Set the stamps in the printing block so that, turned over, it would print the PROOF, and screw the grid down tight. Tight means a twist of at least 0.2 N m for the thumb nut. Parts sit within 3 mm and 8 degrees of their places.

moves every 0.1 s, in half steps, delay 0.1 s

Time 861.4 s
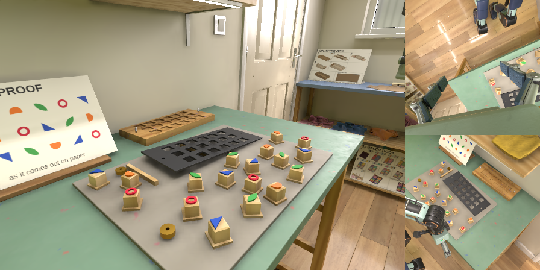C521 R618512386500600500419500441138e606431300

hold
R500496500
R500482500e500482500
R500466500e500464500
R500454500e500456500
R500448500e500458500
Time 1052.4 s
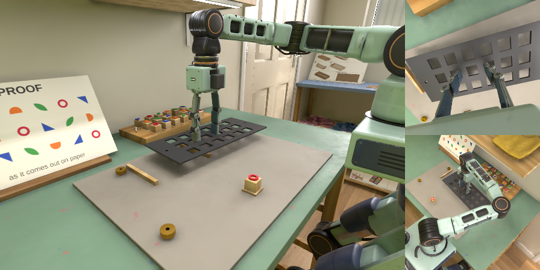C521 R503552408499600500572501569062e576490458

R537500419501494497500
R542498409501494497500e472494487
R543498406499492498500e468500485
R542500409499492498500e462498480
R543500406499492498500e456494474
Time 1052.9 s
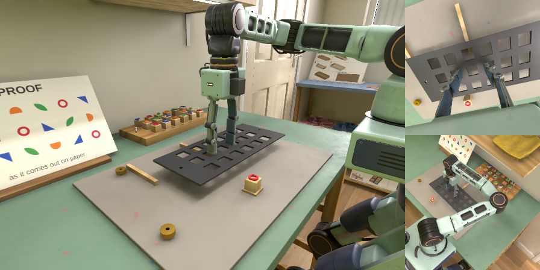C521 R514553384500600500568500574062e568488453

R541498407500492500500e451494470
R542498409499494498500
R539500418499496498500
R532500433499496498500
R520498458e474504479
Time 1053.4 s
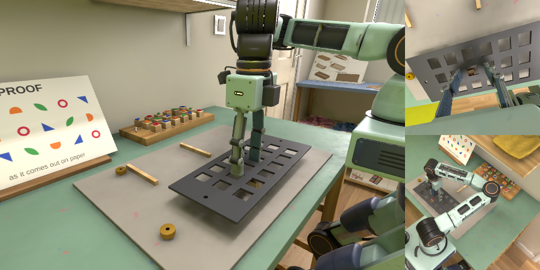C521 R524553361500600501564500577062e555485444

R510498479e487504487
R503498491e496500498
hold
hold
R500500500500500500500
R500504500
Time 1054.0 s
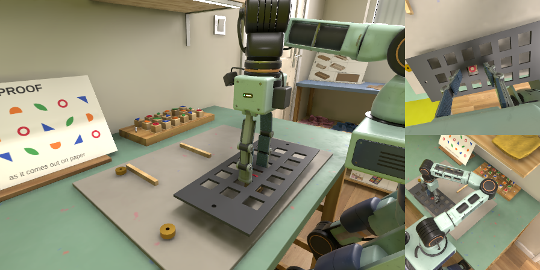C521 R526553358500600500564500577062e553485442

R498508501
R498510501500502500500
R498510501
R500508500
R500510500
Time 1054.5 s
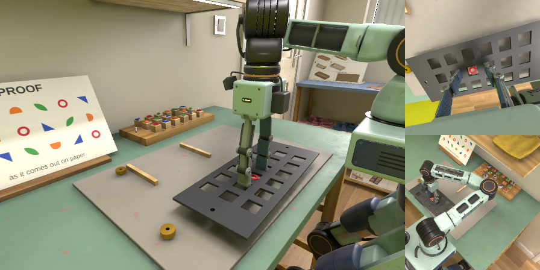C521 R525555358500600500564500576062e553486442

R500510500
R500510500
R502510499
R502510499
R500510500e498512501
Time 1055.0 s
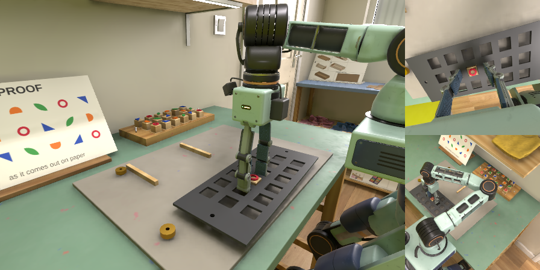C521 R525558358500600500564500576062e553488442

R501510502
R501510502
R500510500
R500506500
R500502500
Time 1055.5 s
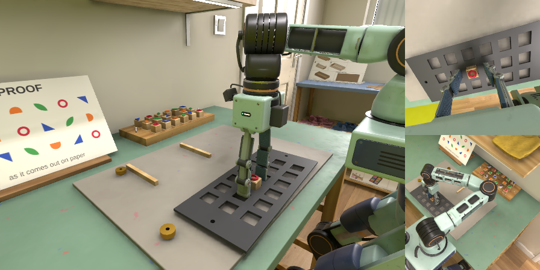C521 R526561358500600500564500576062e552490442

hold
hold
R500502500500500500510
R500502500500500500508
hold
hold
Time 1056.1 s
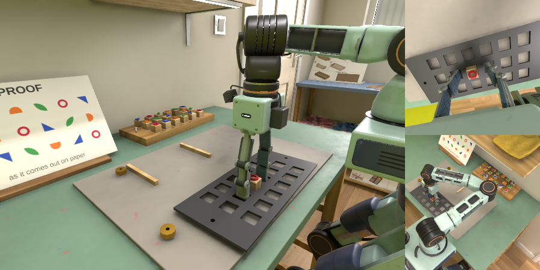C521 R525562358500600500564501576072e552490442

R500498500
R500488500
R500480500
R500484500
R500492500
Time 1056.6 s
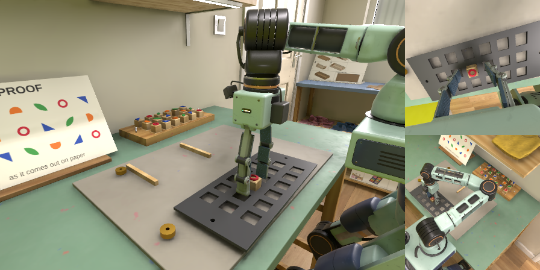C521 R526559358499600500564501576070e553488442

hold
hold
R500500500500500500460
hold
hold
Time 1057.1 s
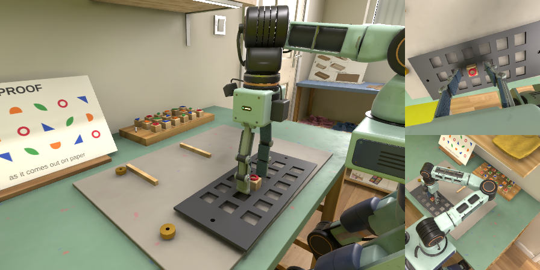C521 R526558358500600500564500576060e553488442

hold
hold
hold
R500502500
R500508500
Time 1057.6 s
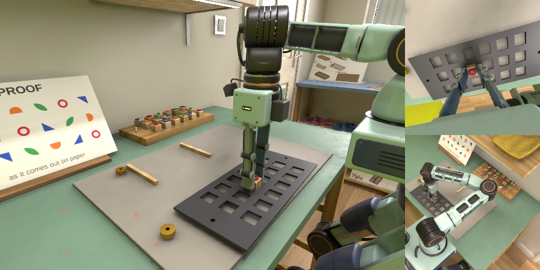C521 R526558358499600500564500576030e553488442

R500514500
R500512500e499514503
R500508500
hold
R500506500500500500490
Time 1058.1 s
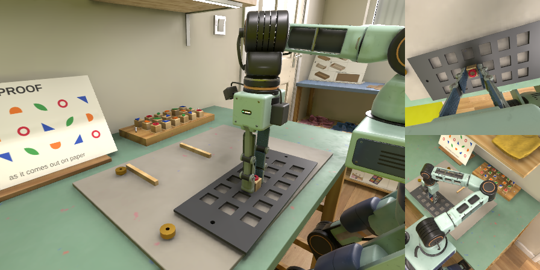C521 R526560358499600500564501576030e552489442

R500506500500500500490
R500506500500500500490
R501506502502500499488
hold
R501506502500500500500
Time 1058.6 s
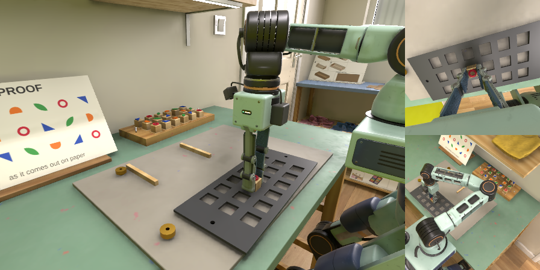C521 R526560358499600500564500577024e552489442

hold
hold
hold
Re498524501
Re497536499
hold
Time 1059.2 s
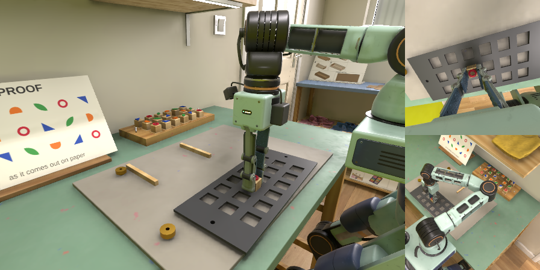C521 R526560358499600500564501577024e552493443

hold
hold
R500484500e498494497
R500462500e499484498
R501446502e501474497
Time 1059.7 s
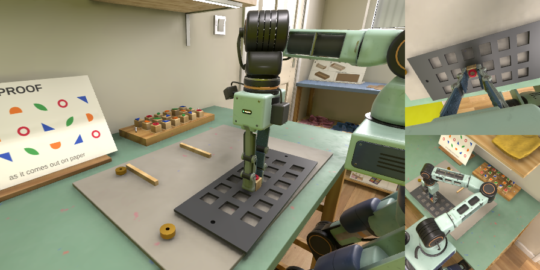C521 R526558358499600500564501577024e552492442

R498444504e504474502
R493460514500506500500
R488480525500514500500
R484494537502526499500
R480498545502534499500
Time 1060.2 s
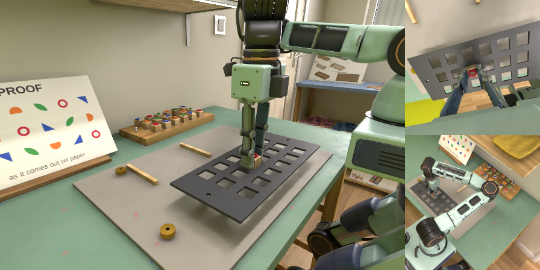C521 R524548362499600500570501571024e556487445

R478498546500536500500e530500523
R478498549500538500500e530506523
R479498548500538500500
R479498548503538501500
R479500548503538501500
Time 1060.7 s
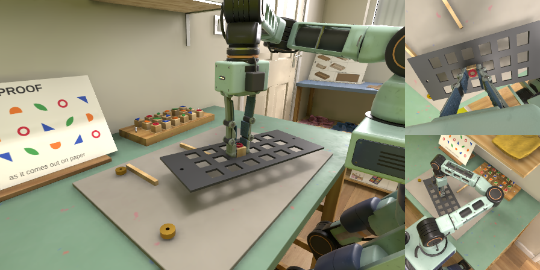C521 R518548375500600499591501542024e564487451

R478500546500538500500e524500515
R478498546500538500500e526502517
R478498549500538500500e523500513
R479498548501536502500e522496512
R479498548501538502500e517496508
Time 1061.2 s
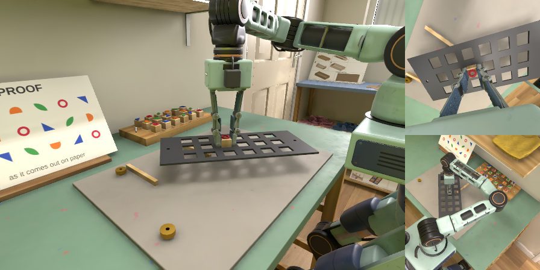C521 R512548388499600500600501507024e571487455

R479498548502538499500
R478500549500538500500
R478500546500538500500
R478498546500536500500e511500505
R478498546501536502500e511502505
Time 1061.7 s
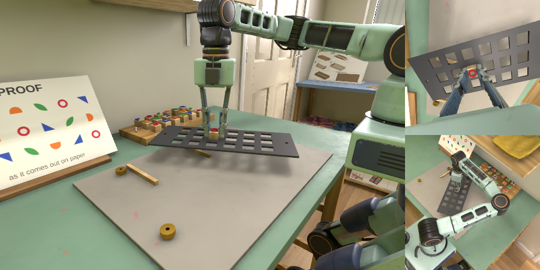C521 R506548401500600500596500471024e575486457

R479498548501538502500e509496503
R479498548500538500500e509494503
R479498548500538500500e507498503
R479498548502538499500e503496501
R479498548502536499500e503496501
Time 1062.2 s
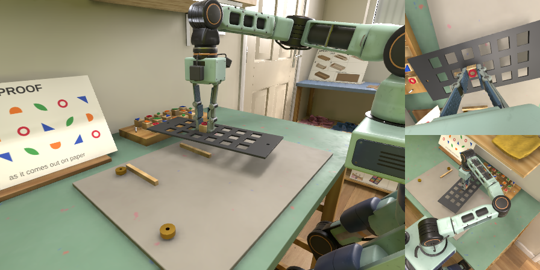C521 R500547415499600500579500439024e578485458

R478498546500536500500e503498501
R479498548501538502500e503496501
R479498548501538502500e500498500
R478498546500538500500
R479500548500538500500
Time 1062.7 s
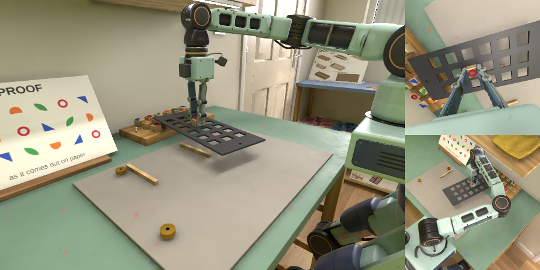C521 R495547428499600500553500415024e577485458

R478498549501538502500
R478498546501538502500e493502497
R478498546500538500500
R478498546500536500500
R479498548501536502500
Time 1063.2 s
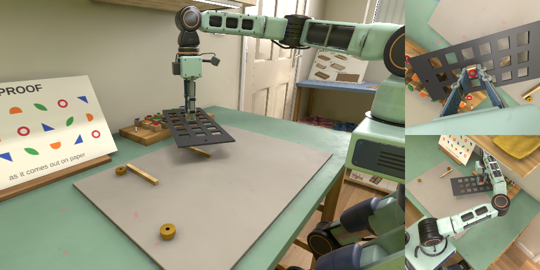C521 R488547441500600499519499402024e575484456

R479498548501538502500
R479498548501538502500e484504494
R478498546501538502500e483506492
R479500548500538500500e479506490
R479498548500538500500
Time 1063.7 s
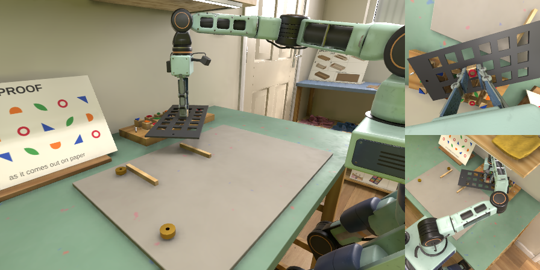C521 R483547454499600500482499402024e570485454

R478498549501538502500
R476498547501538502500
R478498546501538502500
R480498545503536501500
R481498547503532501500
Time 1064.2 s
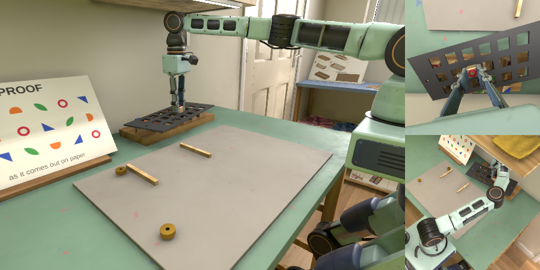C521 R477548467499600499448499414024e562485449

R482498538501522502500
R486498529501512502500
R492498517
R496498508
hold
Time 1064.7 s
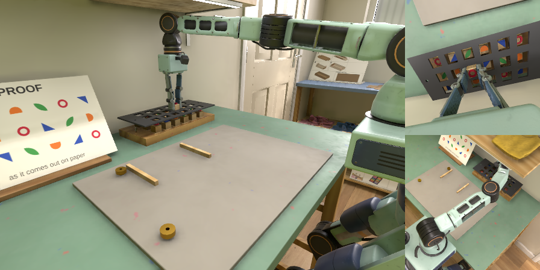C521 R473548475499600500437499423024e556485445

hold
hold
hold
R502500499
R502504499
R502508499
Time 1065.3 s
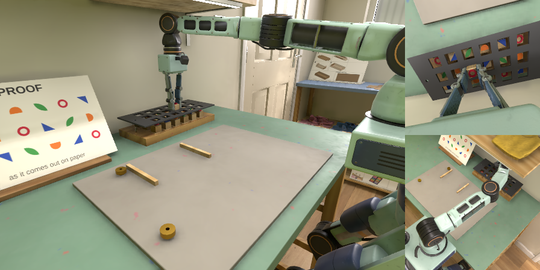C521 R473548475499600500437499423024e556485445

R502510499
R502510499
R500510500
R499510498e497514502
R499510498
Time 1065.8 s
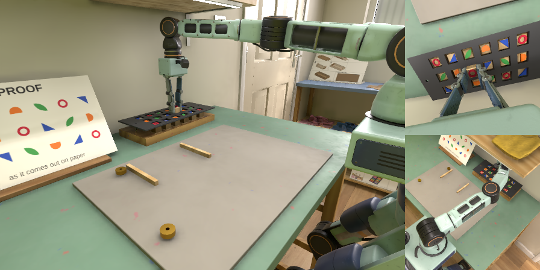C521 R473551475499600500437499423024e557488446

R500510500
R500510500
R500510500
R499508498
R500508500
